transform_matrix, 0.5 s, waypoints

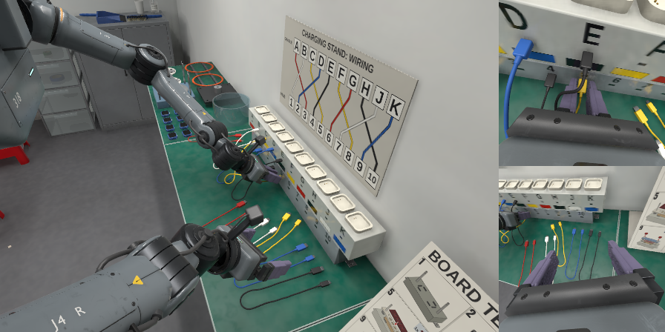R 460 -314 196, 72 27 -64, 35 -94 0, 94. L 652 53 49, 79 1 -62, 1 -100 0, 21. Base. Camera 294 -663 713, 27 74 -61, 94 -34 1
right matrix: 0.600 0.350 0.719 0.460 0.223 -0.937 0.270 -0.314 0.768 -0.001 -0.640 0.196; gripper: 0.094
left matrix: 0.615 0.014 0.788 0.652 0.006 -1.000 0.014 0.053 0.788 -0.004 -0.615 0.049; gripper: 0.021
base: 0.000 0.000 0.000

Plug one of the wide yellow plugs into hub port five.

right matrix: 0.600 0.350 0.720 0.460 0.223 -0.937 0.270 -0.314 0.768 -0.001 -0.640 0.196
left matrix: 0.615 0.015 0.788 0.607 0.006 -1.000 0.014 0.052 0.789 -0.004 -0.615 0.087; gripper: 0.030
